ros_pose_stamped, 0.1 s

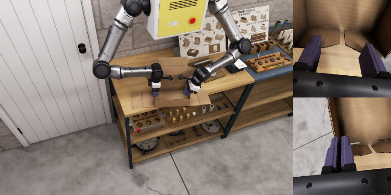R -232 -29 114, 10 39 -91, 96 -27 -1, 4. L -119 139 82, -1 0 -100, -96 29 1, 66. Base. Camera -1050 548 1153, 62 -23 -75, -34 -94 1
right_pose: {position: {x: -0.2320, y: -0.0290, z: 0.1145}, orientation: {x: -0.781, y: -0.589, z: -0.163, w: 0.127}}
right_gripper: {position: 0.0039}
left_pose: {position: {x: -0.1186, y: 0.1392, z: 0.0818}, orientation: {x: 0.596, y: -0.803, z: -0.004, w: 0.002}}
left_gripper: {position: 0.0659}
base: {forward: 0.0000, left: 0.0000, turn_left: 0.000}

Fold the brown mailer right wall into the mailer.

right_pose: {position: {x: -0.2325, y: -0.0950, z: 0.1140}, orientation: {x: -0.806, y: -0.552, z: -0.162, w: 0.139}}
right_gripper: {position: 0.0000}
left_pose: {position: {x: -0.1153, y: 0.1388, z: 0.0708}, orientation: {x: 0.594, y: -0.804, z: -0.004, w: 0.002}}
left_gripper: {position: 0.0680}
base: {forward: 0.0000, left: 0.0002, turn_left: 0.000}
